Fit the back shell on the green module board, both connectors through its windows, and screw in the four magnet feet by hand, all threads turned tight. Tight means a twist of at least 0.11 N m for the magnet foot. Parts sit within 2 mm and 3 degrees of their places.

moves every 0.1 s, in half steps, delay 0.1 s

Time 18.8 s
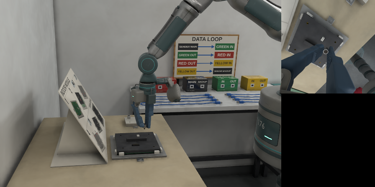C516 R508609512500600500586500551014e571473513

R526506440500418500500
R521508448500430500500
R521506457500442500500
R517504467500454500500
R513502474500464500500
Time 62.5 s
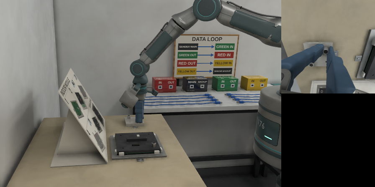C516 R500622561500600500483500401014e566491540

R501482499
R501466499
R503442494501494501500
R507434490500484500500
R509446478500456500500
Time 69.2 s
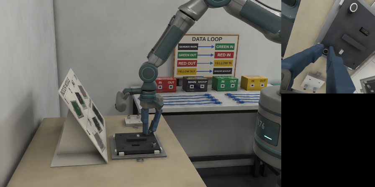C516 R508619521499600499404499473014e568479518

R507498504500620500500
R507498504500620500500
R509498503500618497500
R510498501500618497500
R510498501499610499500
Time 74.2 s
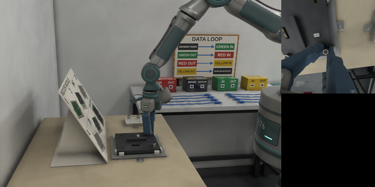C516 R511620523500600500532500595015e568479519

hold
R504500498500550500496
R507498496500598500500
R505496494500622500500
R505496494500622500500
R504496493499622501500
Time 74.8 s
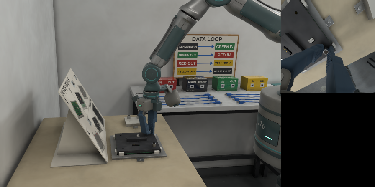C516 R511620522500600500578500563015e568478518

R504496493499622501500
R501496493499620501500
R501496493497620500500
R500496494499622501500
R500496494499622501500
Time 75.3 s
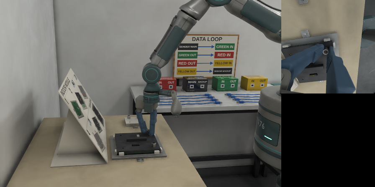C516 R511620520500600500591500459015e568478517

R498496496499620501500
R497496497500620500500
R499496499500622500500
R497496500500622500500
R499496501500622500500
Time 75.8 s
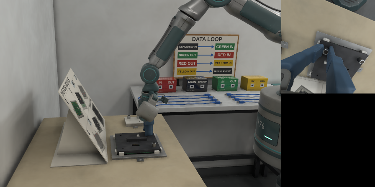C516 R509620519500600500505500400015e568479516

R499496501500620500500
R500496503500620500500
R502496504501622499500
R502496504501622499500
R503496506501620499500
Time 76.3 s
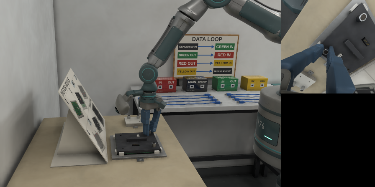C516 R508620520500600499413499451015e568479517

R504496504501620499500
R506496505501622499500
R507496504501620499500
R509496503499620499500
R509496503499620499500
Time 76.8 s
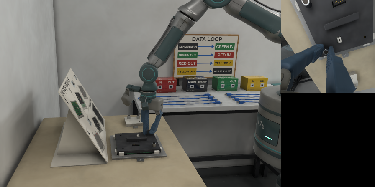C516 R508620522499600500417500556015e568479518

R508496500500612497510
R507496498500572497509
hold
hold
R501498499500490500500
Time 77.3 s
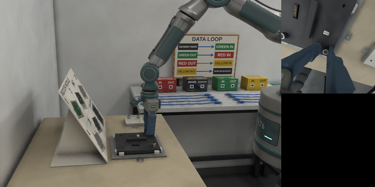C516 R509620523500600500478500598024e568479519

R499498499500450500500
R493498499500406500500
R490496496500384500500
R494496492500380500500
R497496489499380501500
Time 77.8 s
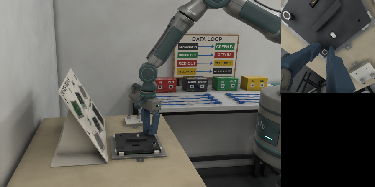C516 R508620523501600500430500571024e567480518

R500498489499380501500
R501498490500380503500
R502496489500380503500
R505496488499380501500
R507498490500380500500
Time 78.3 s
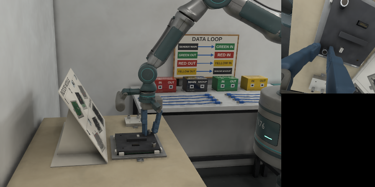C516 R507620520500600500405500469024e567480517

R510498493500380500500
R512498492500380500500
R514496497500380500500
R513498498500380500500
R513498501500380500500
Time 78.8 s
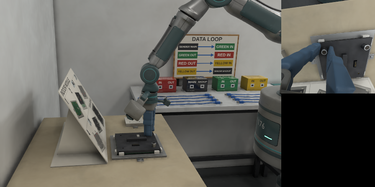C516 R509620518500600500484500401024e568479516

R513498504500380500500
R512496505500380500500
R510496507500380500500
R509498508500380500500
R506498508500380500500
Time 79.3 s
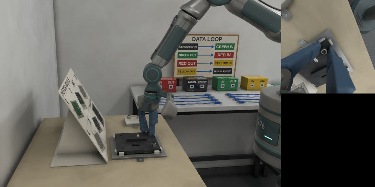C516 R512620519500600500581500442024e569477517

R502498510500380500500
R500496511501380501500
R499496510501380501500
R497496509501380501500
R494498503503380500500
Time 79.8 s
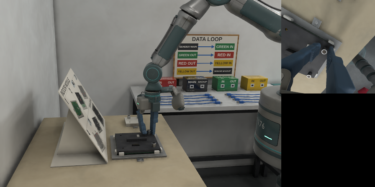C516 R512620522500600499593501536024e569477518

R493498502503388500488
R496498499500428500500
hold
R503498500
hold
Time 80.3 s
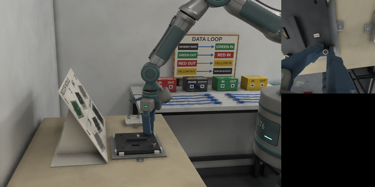C516 R510620523500600500533500595015e568478519

R503498500500500500496
hold
hold
R506498497500550500500
R507498496500598500500
R507498493500620500500
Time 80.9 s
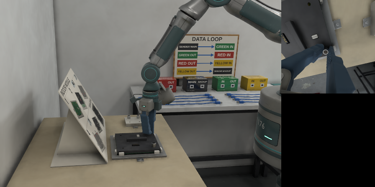C516 R511620522500600500554500584015e568478518

R507498493500620500500
R505498491499620501500
R504498493499620501500
R503498491497620500500
R501498493497620500500
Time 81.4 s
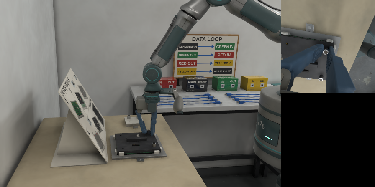C516 R511620521500600501599500490015e569478517

R500498494499620501500
R500498494500620500500
R498498496500620500500
R497498497499620501500
R497498497499620501500
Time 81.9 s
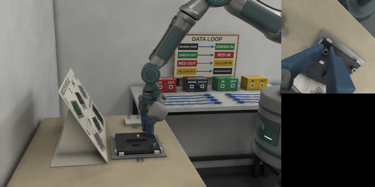C516 R510620519500600500536500407015e568478516

R497498500500620500500
R497498500500620500500
R499496501500620500500
R499496504500622500500
R499496504500622500500
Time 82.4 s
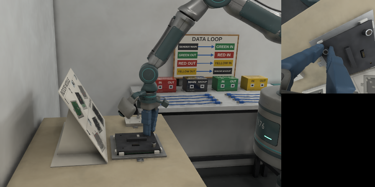C516 R508620520500600500434500425015e568479517

R502496504500620500500
R503496506500620500500
R504496504501620499500
R506496505501620499500
R507496504500620497500
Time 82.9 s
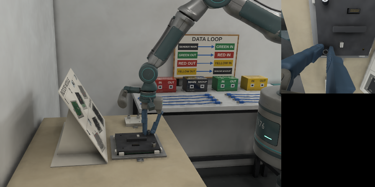C516 R508620522500600500403500526015e568479518

R507496504499620499500
R509496503499620499500
R510496501501612499510
R507496498500572497509
R504498498
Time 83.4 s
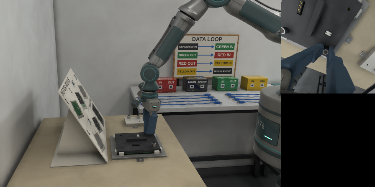C516 R509620523499600500473499596022e568479518

hold
R503498497500492500500
R499498499500450500500
R493498499500406500500
R493496496500382500500
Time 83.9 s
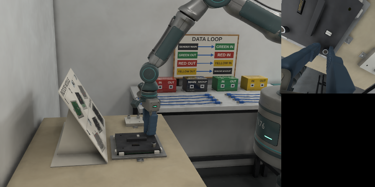C516 R509620523500600500456500590024e568479519

R494496492499380501500
R495496490500380503500
R498496490500380503500
R501496487500380500500
R504498487500380500500
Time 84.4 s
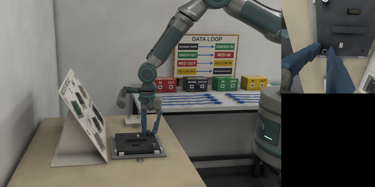C516 R507620521500600500400500502024e567480518

R505498488499380501500
R508496491499380501500
R510496493500380500500
R511498494500380500500
R513498495500380500500
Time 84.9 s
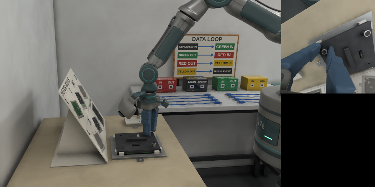C516 R508620518500600500453500412024e568479516

R513498498500380500500
R513498501500380500500
R513498504500380500500
R512496505500380500500
R510496507500380500500
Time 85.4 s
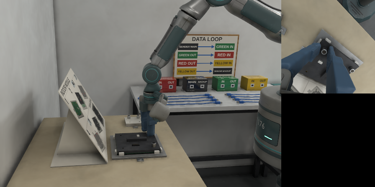C516 R511620519500600500558500418024e568478516

R509498508500380500500
R507498510500380500500
R503498511500380500500
R499496510500380500500
R497496509501380501500
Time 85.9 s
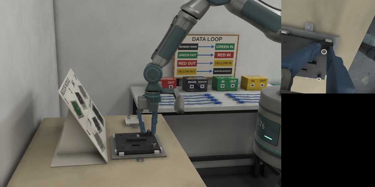C516 R512620521500600499599500515024e569477518

R497498509501380501500
R496498504501380501500
R493498502501388501488
R496498499501430501500
R499498499500474500500
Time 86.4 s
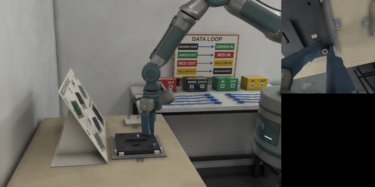C516 R511620523500600499537501593024e568478519

hold
R501496499500500500500
hold
R503496500500500500496
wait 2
R504496498499550501500
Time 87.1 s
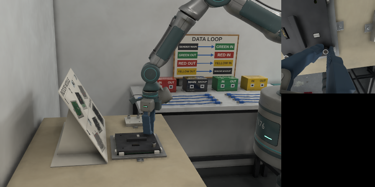C516 R510620523500600500533500594015e568478518

R507496496499598501500
R507496493500620500500
R507496493499620499500
R504496493497620500500
R504496493499620501500
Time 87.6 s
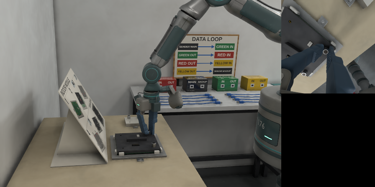C516 R511620522500600501590500544015e569478518

R501496493500620500500
R501496493497620500500
R500496494499620501500
R500496494499620501500
R498496496500620500500
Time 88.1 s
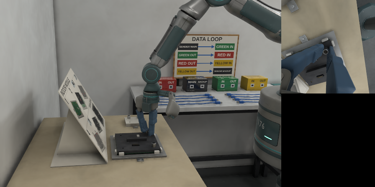C516 R511620520500600500580500440015e568478517

R497496497500620500500
R497496497500620500500
R497496500500620500500
R497496500500620500500
R499496501501620501500
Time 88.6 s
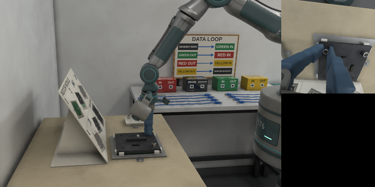C516 R509620519500600499482499402015e568479517

R499496504501620501500
R500496506501620499500
R502496504501620499500
R503496506501620499500
R504496504500620500500
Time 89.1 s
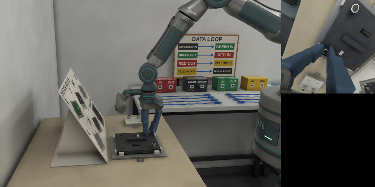C516 R508620521500600500404500471015e568480517

R506496505500620500500
R507496504500620497500
R509496503500620497500
R509496503500620497500
R510496501501612499510
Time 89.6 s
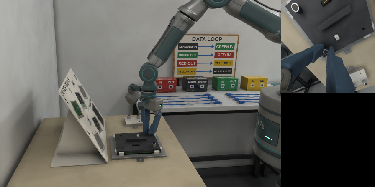C516 R508620522499600500431500572015e568479518

R508496500501572499509
R504496498499528499500
R503498497499504499500
R503498497500490500500
R499498499500450500500
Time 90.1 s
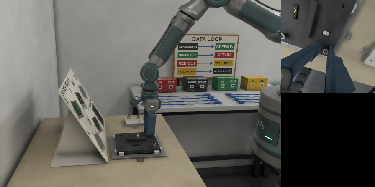C516 R509620523500600500479500598024e568479519

R493498499500406500500
R490498496500382500500
R494498492500378500500
R497496489501380501500
R500496489500380503500
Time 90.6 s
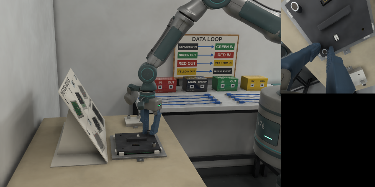C516 R508620522501600500416501554024e567480518

R501496487499380501500
R502498489500380500500
R505498488500380500500
R508496491499380501500
R510496493499380501500
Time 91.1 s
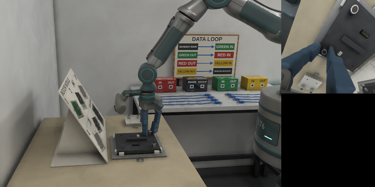C516 R507620519500600500414500449024e567480516

R511498494500380500500
R513498495500380500500
R513498498500380500500
R513498501500380500500
R514498502500380500500
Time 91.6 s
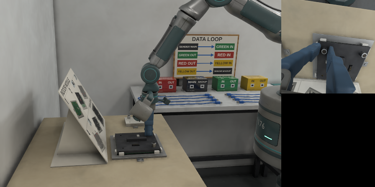C516 R510620518500600500507500400024e568478516

R512496505500380500500
R510496507500380500500
R507498510500380500500
R506498511500380500500
R505498510500380500500
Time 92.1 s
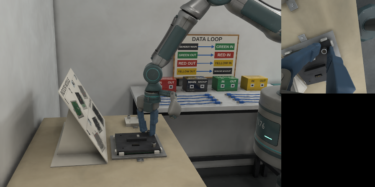C516 R512620520500600499592500461024e569477517

R502496510501380501500
R497496509501380501500
R496496507503380500500
R495498506503380500500
R493498502501388501488
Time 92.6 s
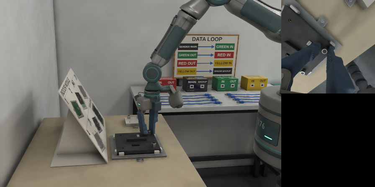C516 R512620522500600500577500564024e569478519

R496498499500430500500
R499498499500474500500
R503498500
hold
R503498500500502500496
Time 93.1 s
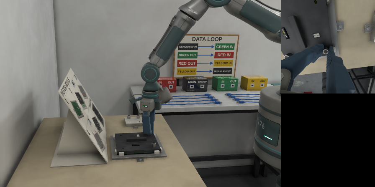C516 R510620523500600500532500595015e568478519

hold
R503498500499500501500
hold
hold
R504498498500548500500
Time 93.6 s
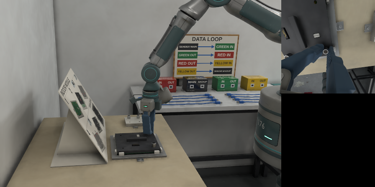C516 R510620523500600500533500594015e568478519

R507498496500598500500
R508498494500620500500
R507498493499620499500
R505498491497620500500
R504498493497620500500
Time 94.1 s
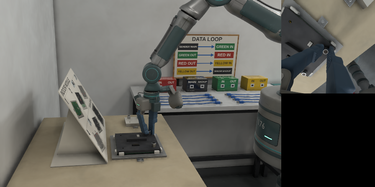C516 R511620522500600501590500544015e569478518

R503498491497620500500
R501498493500620500500
R500498494500620500500
R500498494499620501500
R498496496499620501500
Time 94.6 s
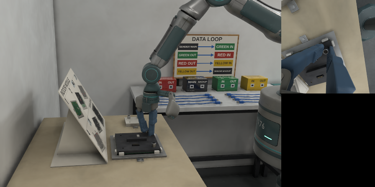C516 R511620520501600501580500440015e568478517

R497496497499620501500
R497496497499620501500
R497496500500620500500
R497496500500622500500
R499496501500622500500
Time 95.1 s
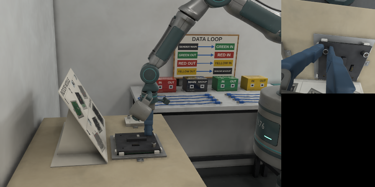C516 R509620519500600500483500402015e568479517

R500496503500620500500
R500496503500620500500
R502496504501620499500
R503496506501620499500
R503496506501620499500
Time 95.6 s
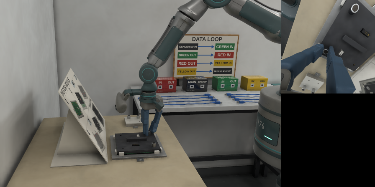C516 R508620520499600499408499461014e568479517

R506496505501620499500
R507496504500620497500
R509496503499620499500
R509496503499620499500
R510496501500612497510
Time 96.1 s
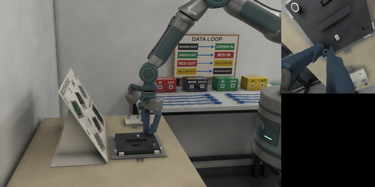C516 R508620522499600500431500572015e568479518

R508498500500572497509
R504496498
R503496497500504500500
R501498499500492500500
R499498499500452500500
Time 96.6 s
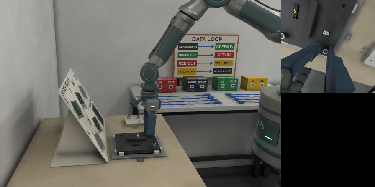C516 R509620523500600500478500598024e568479519

R493498499500408500500
R491496497500386500500
R494496495500382500500
R495498490499382501500
R498498487499384501500
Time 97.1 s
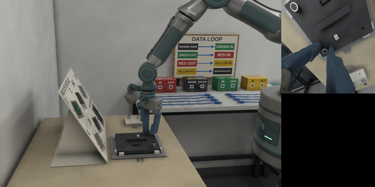C516 R508620522501600500417501555024e567480518

R501496487500384503500
R502496489500382503500
R505496488500384500500
R507498490500384500500
R508498491500384500500
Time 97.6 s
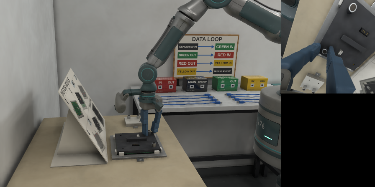C516 R507620520500600500411500453024e567480517

R511498494499384501500
R513496495499384501500
R513498498500382500500
R513498501500382500500
R513498501500384500500
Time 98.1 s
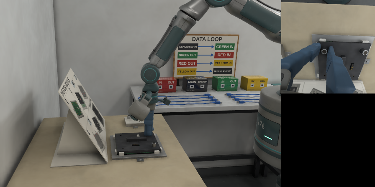C516 R510620518500600500499500400024e568478516

R513496504500384500500
R510496507500384500500
R509498508500384500500
R507498510500384500500
R505498510501382501500
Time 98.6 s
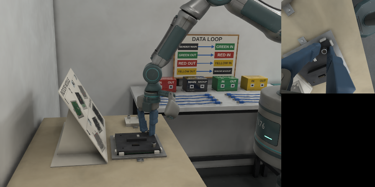C516 R512620520500600499587500450024e569477517

R502498510501382501500
R499498507501384501500
R495498506500392500488
R497498503501430499500
hold
